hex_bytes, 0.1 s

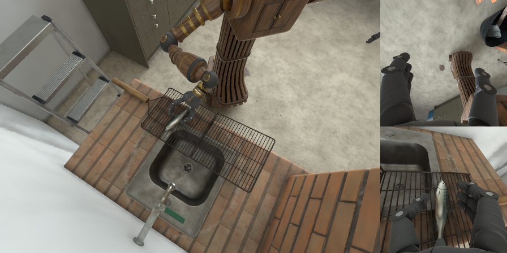R -60 796 327, -65 54 -52, -73 -29 61, 55, tips 0 -39 145, 23 35 147, 0 35 146, -23 35 147. L 859 583 616, 0 100 0, -97 0 -25, 126, tips 0 76 145, 23 -74 147, 0 -74 147, -23 -74 147. Camera 874, 0 95 32, 100 0 0

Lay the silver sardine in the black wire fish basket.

8AC83B72E80080080091B800800800800800800800800800800800800800800800800800800000800800800800800800800800800800800800
